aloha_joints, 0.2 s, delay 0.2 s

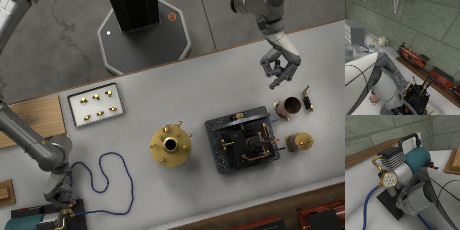R joints 57 63 -73 82 -162 50 -27, 788 -417 51, 71 27 -65, 36 -93 0, 0, tips 17 39 134, 17 61 135, 7 47 69, -11 45 61. L joints 33 64 -15 144 31 -97 130, 593 307 375, 66 -45 -60, -57 -82 0, 0, tips 23 -48 86, 19 -52 134, 7 -47 80, -11 -43 72. Torso joints 816. Camera 715 -21 1322, -11 3 -99, 25 97 0
[0.571, 1.124, -0.267, 2.521, 0.547, -1.693, 2.267, 0.00, 0.023, -0.048, 0.086, 0.019, -0.052, 0.134, 0.007, -0.047, 0.080, -0.011, -0.043, 0.072, 0.996, 1.091, -1.269, 1.427, -2.825, 0.877, -0.467, 0.00, 0.017, 0.039, 0.134, 0.017, 0.061, 0.135, 0.007, 0.047, 0.069, -0.011, 0.045, 0.061, 0.816]

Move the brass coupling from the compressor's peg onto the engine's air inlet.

[0.572, 1.122, -0.269, 2.519, 0.544, -1.692, 2.267, 0.00, 0.023, -0.048, 0.086, 0.018, -0.052, 0.134, 0.007, -0.047, 0.080, -0.011, -0.043, 0.072, 1.022, 1.123, -1.261, 1.460, -2.787, 0.893, -0.494, 0.00, 0.021, 0.073, 0.118, 0.024, 0.028, 0.117, 0.007, 0.048, 0.068, -0.011, 0.046, 0.060, 0.816]
